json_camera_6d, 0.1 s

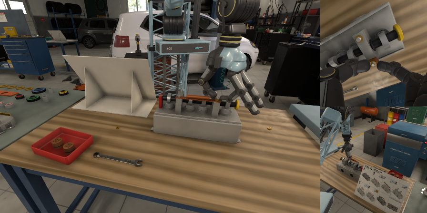R 204 -27 550, -2 88 47, 73 33 -60, 12, tips 0 -19 157, 30 124 157, 0 17 160, -30 125 157. Base. Camera 394, 0 -88 -47
{"arm": {"position": [0.204, -0.027, 0.550], "rotation": [0.681, -0.334, 0.652, 0.732, 0.331, -0.595], "gripper": 0.012, "thumb": [0.000, -0.019, 0.157], "index": [0.030, 0.124, 0.157], "middle": [0.000, 0.017, 0.160], "ring": [-0.030, 0.125, 0.157]}, "base": [0.000, 0.000, 0.000]}

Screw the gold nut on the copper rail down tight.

{"arm": {"position": [0.203, -0.027, 0.550], "rotation": [0.683, -0.333, 0.650, 0.730, 0.332, -0.597], "gripper": 0.011, "thumb": [0.000, -0.018, 0.157], "index": [0.030, 0.125, 0.157], "middle": [0.000, 0.016, 0.160], "ring": [-0.030, 0.125, 0.157]}, "base": [0.000, 0.000, 0.000]}
